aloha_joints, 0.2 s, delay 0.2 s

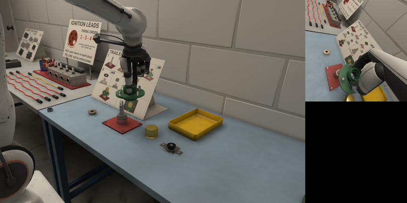R joints -13 2 108 14 47 -58, 582 206 191, 0 -1 -100, 73 68 -1, 46, tips 22 31 177, 34 100 178, 9 97 178, -15 61 80, -31 59 72. Torso joints 413. Camera 28 -462 492, 66 64 -39, 71 -71 2
[-0.228, 0.030, 1.884, 0.250, 0.823, -1.015, 0.34, 0.022, 0.031, 0.177, 0.034, 0.100, 0.178, 0.009, 0.097, 0.178, -0.015, 0.061, 0.080, -0.031, 0.059, 0.072, 0.413]

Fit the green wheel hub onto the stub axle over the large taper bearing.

[-0.317, 0.067, 1.853, 0.273, 0.815, -1.018, 0.23, 0.025, 0.063, 0.168, 0.031, 0.084, 0.174, 0.008, 0.082, 0.172, -0.015, 0.062, 0.079, -0.031, 0.059, 0.072, 0.413]
